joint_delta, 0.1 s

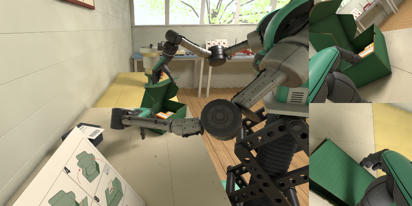R joints 65 13 -58 90 41 -105 64, 493 9 213, -30 4 -95, 94 -13 -31, 96, tips 15 -12 123, 20 99 126, 4 106 126, -13 107 122, -28 104 102. L joints 38 30 -26 57 103 -87 -97, 498 180 63, 0 -46 -89, 4 89 -46, 96, tips 16 10 124, 24 -102 125, 6 -103 125, -10 -40 66, -22 -39 60. Torso joints 306. Base. Camera 184 785 470, 39 -83 -40, -91 -42 -1

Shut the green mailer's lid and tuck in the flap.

R502497500493500502497500t500500500i500497501r500500500l500500500 L503499485494476511507487t500500501i500498498m500528501r500500500l500500500 B500500500
